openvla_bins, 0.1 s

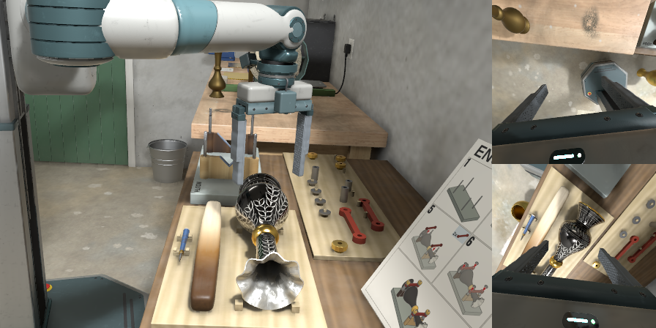R 43 16 855, -5 94 33, 88 -11 45, 118. L -248 -395 1585, -6 94 33, 27 33 -91, 128. Base. Camera 1237, 5 -94 -33

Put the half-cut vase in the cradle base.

128 131 129 128 128 128 236 128 128 128 128 128 128 255 128 128 128
